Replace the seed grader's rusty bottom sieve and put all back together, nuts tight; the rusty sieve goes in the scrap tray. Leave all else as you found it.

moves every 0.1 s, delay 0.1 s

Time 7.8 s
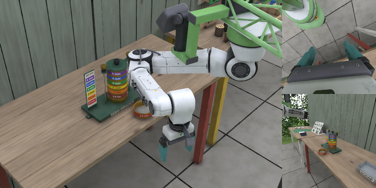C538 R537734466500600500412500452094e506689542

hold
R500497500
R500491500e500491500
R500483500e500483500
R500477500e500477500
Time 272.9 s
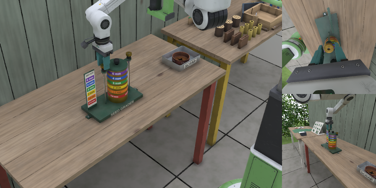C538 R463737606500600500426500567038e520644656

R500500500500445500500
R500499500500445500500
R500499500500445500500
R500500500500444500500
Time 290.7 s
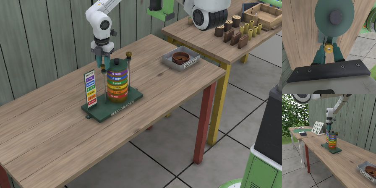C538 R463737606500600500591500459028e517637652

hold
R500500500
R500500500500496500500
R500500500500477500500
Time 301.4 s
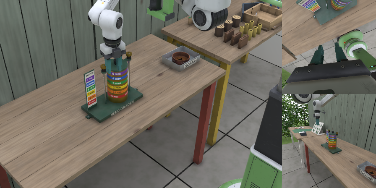C538 R477719571500600500587500549038e508626640

hold
hold
hold
hold
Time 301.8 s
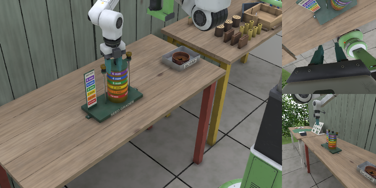C538 R477719571500600500587500549038e508626640

done
